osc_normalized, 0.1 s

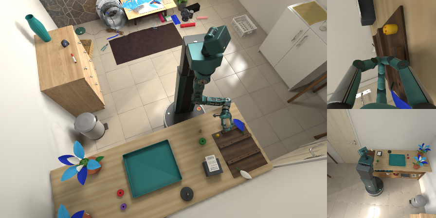R 387 205 69, 93 -10 -36, -23 61 -76, 4, tips 0 -9 152, 8 4 153, -12 7 152. Base. Camera 731 -372 1478, -40 6 -92, 16 99 -1

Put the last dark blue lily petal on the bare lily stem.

[0.008, -0.002, -0.002, -0.003, 0.009, -0.006, 0.94, 0.000, -0.014, 0.001, 0.020, 0.012, 0.006, 0.000, 0.000, 0.000, 0.000, 0.000, 0.000]
